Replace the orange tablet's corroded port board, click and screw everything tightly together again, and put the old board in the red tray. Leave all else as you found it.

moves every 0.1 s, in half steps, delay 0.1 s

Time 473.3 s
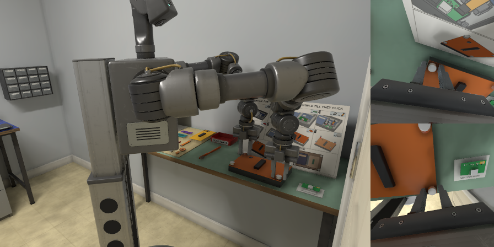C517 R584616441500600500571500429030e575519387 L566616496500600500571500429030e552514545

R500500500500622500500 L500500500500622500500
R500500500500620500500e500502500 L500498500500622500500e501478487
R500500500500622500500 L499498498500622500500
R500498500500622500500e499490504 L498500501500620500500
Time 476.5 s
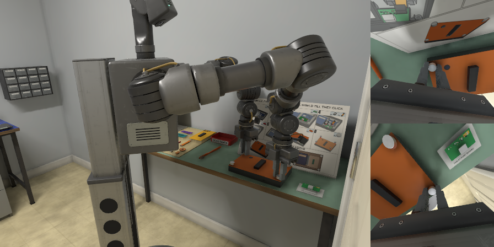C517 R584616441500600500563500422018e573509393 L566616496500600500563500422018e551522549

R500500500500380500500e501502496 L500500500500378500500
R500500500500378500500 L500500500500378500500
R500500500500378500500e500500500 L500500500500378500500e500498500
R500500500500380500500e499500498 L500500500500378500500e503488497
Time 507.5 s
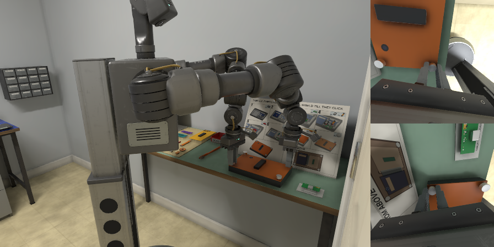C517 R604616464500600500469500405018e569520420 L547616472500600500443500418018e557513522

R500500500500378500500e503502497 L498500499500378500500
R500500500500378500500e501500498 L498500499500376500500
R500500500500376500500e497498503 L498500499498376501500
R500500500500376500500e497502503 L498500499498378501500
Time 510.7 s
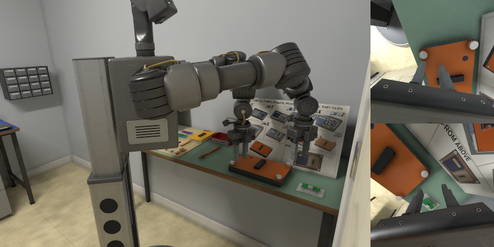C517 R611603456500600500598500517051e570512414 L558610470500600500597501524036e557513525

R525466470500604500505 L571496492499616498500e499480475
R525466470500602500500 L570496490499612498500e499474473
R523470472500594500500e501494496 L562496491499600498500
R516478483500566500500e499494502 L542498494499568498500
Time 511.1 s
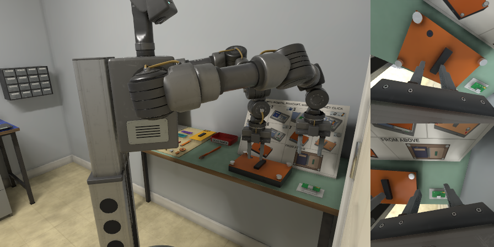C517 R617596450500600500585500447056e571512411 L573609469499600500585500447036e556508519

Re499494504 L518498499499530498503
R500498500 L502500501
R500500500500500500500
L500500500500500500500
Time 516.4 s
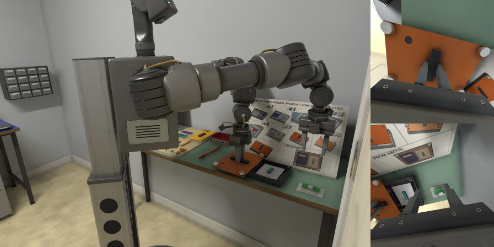C517 R618595449500600500577500436056e571511411 L556616479500600500564500577021e556521534

hold
hold
hold
hold
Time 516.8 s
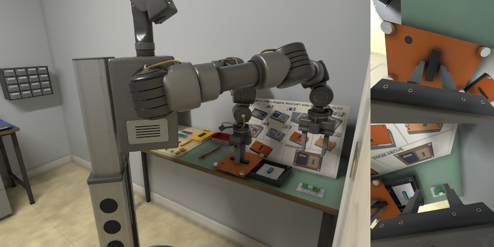C517 R618595449500600500577500436056e571511411 L556617479500600500564500577038e556522534

R479510508500528500500e502494487 L498496501
R456522515500558500500e505494476 L500490500
R437530518500580500500e508506471 L500482500
R428534523500592500500e507512475 L506478498497500497478
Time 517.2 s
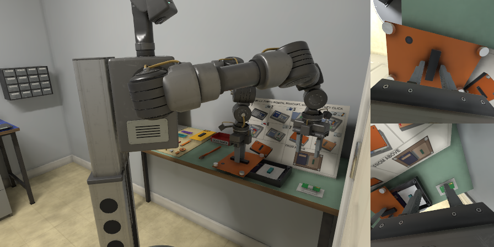C517 R610599452500600500550500413056e572511407 L556615479500600500564500577038e556520534

R424538524500598500500e505512482 L533474491481500478500
R424538526500600500500e504518491 L562474482465500458462
R424536526500600500500e502522499 L570486484461500453500
R426536525500598500500e501520504 L563502486466500460500
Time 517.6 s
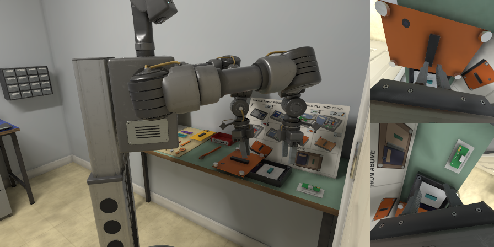C517 R594607457501600500480500402056e573515404 L566610476523595481564500577005e552521546

R437532518501584502500e501516504 L539508491478498475500
R451526512501566502500e501518504
R474512505500536500500 L501500498499500496500
R490504503500514500500
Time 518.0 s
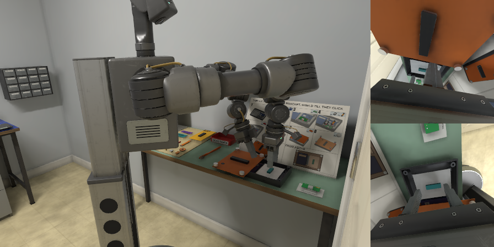C517 R583612460500600500437500422056e573519406 L571611475533590472563500577000e550527552

hold
hold
R500500500
hold
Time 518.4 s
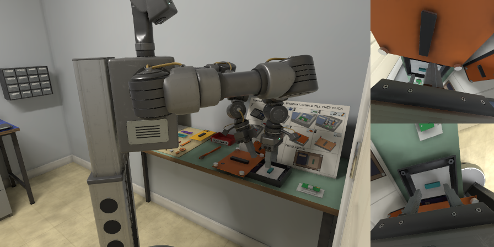C517 R583612460500600500436500423056e573519406 L571611475534590472564500577000e550527552

hold
R499500498
hold
hold
R498516499 L500508500
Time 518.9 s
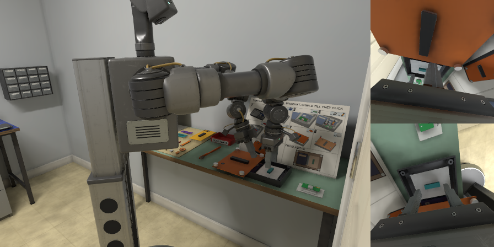C517 R583612460500600500436500423056e573519405 L571611475534590472564500577000e550527552

R498530499 L500518500
R500532500 L500522500
R501524502 L500520500
R500516500 L500514500
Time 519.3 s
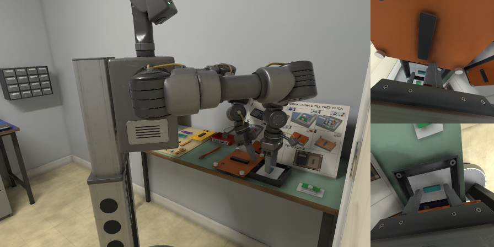C517 R583618460500600500436500423056e573523406 L571615475534590472564500577000e550530552

R499510498 L498512501
L498510501
R500500500 L500510500
R501500502500500500460
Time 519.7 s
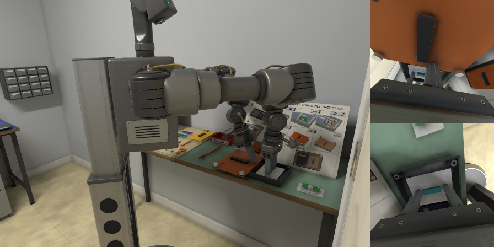C517 R583619460500600500436500423056e573524406 L571616475534590472564500577000e550532553

R501500502500500500460
R502500499500500500460
R501500498500500500460
R501500498500500500490
R500498500500500500490
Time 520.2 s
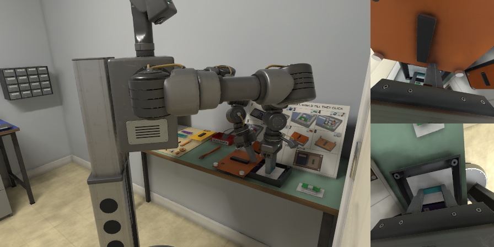C517 R583619460501600500436500423043e573524406 L571616475534590472564500577000e550532553

R500494500500500500490
R500492500
R501492498
R502490499
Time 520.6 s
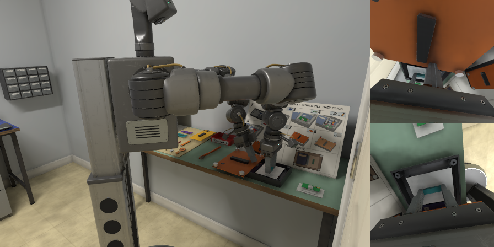C517 R583618460501600500436501423043e573523406 L571616475534590472564500577000e550532553

R500488500
R500488500
R502486499
hold
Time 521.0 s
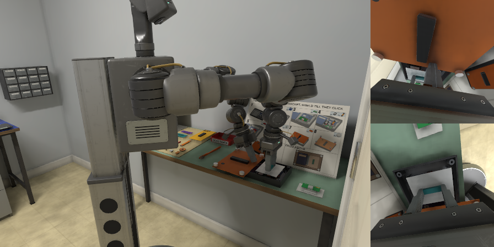C517 R583615460501600500436501423043e573521405 L571616475534590472564500577000e550532553

hold
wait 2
R501500502
R502500501
R502500501
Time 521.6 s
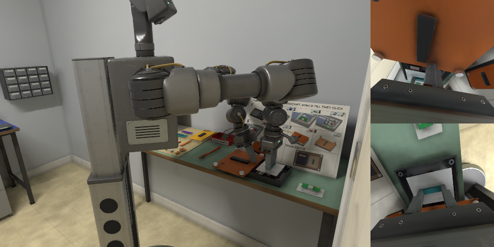C517 R583615460501600500436501423043e573521405 L571616475534590472564500577000e550532553

hold
hold
R522490496501526502500
R543480490501554502500e499482498
R563482486500576500500e499482502
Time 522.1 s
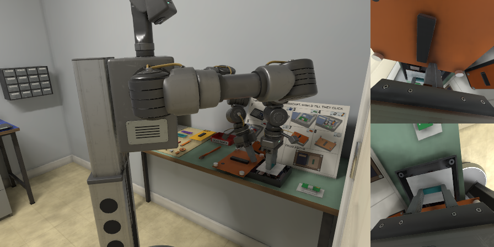C517 R586613460500600500427500432043e573520405 L571616475534590472564500577000e549531553

R572490483499588498500e501500502
R574498481500594500500e498516509
R578498482500598500500e497508518
R578504482500596500500e496512528
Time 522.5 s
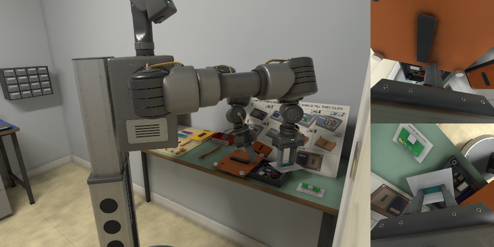C517 R601611456500600500401500490043e573520407 L571616475534590472564500577000e549531553

R576510482499594498500 L498510501
R566514485499580498500
R549528488500564500500
R527540494500536500500
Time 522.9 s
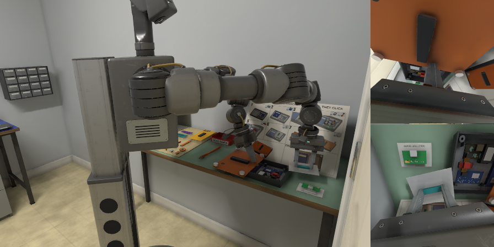C517 R615614452500600500414500551043e570528416 L571616475534590472563500577000e550532553

R510546499499512498500
R502542501
R502528499
R500516500
